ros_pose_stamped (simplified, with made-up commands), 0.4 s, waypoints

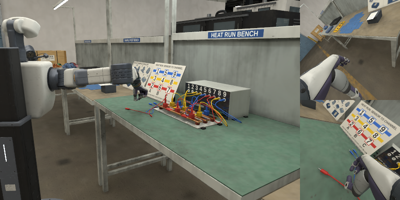R 338 -583 888, 10 7 -99, 85 -52 5, 6, tips 17 32 106, 18 62 108, 7 44 74, -10 40 66, -21 39 59. L 582 128 1003, 0 0 -100, -100 0 0, 96, tips 15 12 123, 21 -106 124, 4 -106 125, -13 -107 122, -28 -104 102. Base. Camera -1149 -610 1252, 97 -3 -23, -3 -100 0
right_pose: {position: {x: 0.3380, y: -0.5829, z: 0.8880}, orientation: {x: -0.871, y: -0.488, z: -0.061, w: 0.008}}
right_gripper: {position: 0.0057}
right_thumb: {thumb_x: 0.0173, thumb_y: 0.0322, thumb_z: 0.1062}
right_index: {index_x: 0.0179, index_y: 0.0623, index_z: 0.1082}
right_middle: {middle_x: 0.0065, middle_y: 0.0435, middle_z: 0.0740}
right_ring: {ring_x: -0.0097, ring_y: 0.0403, ring_z: 0.0658}
right_little: {little_x: -0.0212, little_y: 0.0390, little_z: 0.0593}
left_pose: {position: {x: 0.5820, y: 0.1280, z: 1.0030}, orientation: {x: 0.707, y: -0.707, z: 0.000, w: 0.000}}
left_gripper: {position: 0.0960}
left_thumb: {thumb_x: 0.0151, thumb_y: 0.0120, thumb_z: 0.1231}
left_index: {index_x: 0.0211, index_y: -0.1057, index_z: 0.1242}
left_middle: {middle_x: 0.0040, middle_y: -0.1062, middle_z: 0.1253}
left_ring: {ring_x: -0.0125, ring_y: -0.1069, ring_z: 0.1215}
left_little: {little_x: -0.0281, little_y: -0.1044, little_z: 0.1022}
base: {forward: 0.0000, left: 0.0000, turn_left: 0.000}

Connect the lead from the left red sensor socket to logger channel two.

right_pose: {position: {x: 0.3456, y: -0.5287, z: 0.8658}, orientation: {x: -0.861, y: -0.454, z: -0.204, w: 0.107}}
right_gripper: {position: 0.0061}
right_thumb: {thumb_x: 0.0167, thumb_y: 0.0324, thumb_z: 0.1064}
right_index: {index_x: 0.0174, index_y: 0.0620, index_z: 0.1081}
right_middle: {middle_x: 0.0065, middle_y: 0.0434, middle_z: 0.0731}
right_ring: {ring_x: -0.0097, ring_y: 0.0404, ring_z: 0.0659}
right_little: {little_x: -0.0211, little_y: 0.0396, little_z: 0.0587}
left_pose: {position: {x: 0.5821, y: 0.1277, z: 1.0036}, orientation: {x: 0.707, y: -0.707, z: 0.000, w: 0.000}}
